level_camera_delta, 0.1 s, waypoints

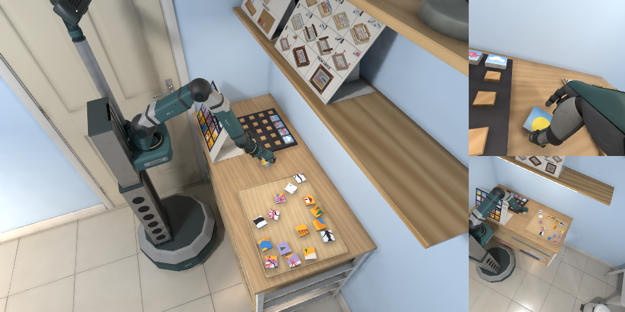R 111 1199 988, 10 96 26, 94 0 -34, 39, tips 15 10 125, 15 84 125, 6 44 74. Base. Camera 1227, -4 76 65, 100 6 0

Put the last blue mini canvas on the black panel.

R502503499499501501500t500500500i500500500m500500500 B501500500
